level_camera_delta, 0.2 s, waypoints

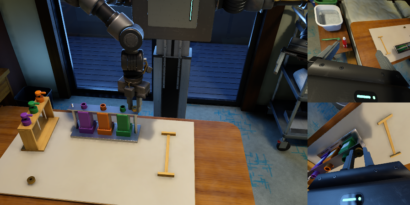R -70 662 825, 0 100 0, 91 0 -41, 26. L 467 473 759, -42 64 -65, -85 -3 53, 110. Base. Camera 820, 0 61 79, 100 -1 0

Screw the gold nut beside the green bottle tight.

R500500500500501500492 L500500500 B500500500
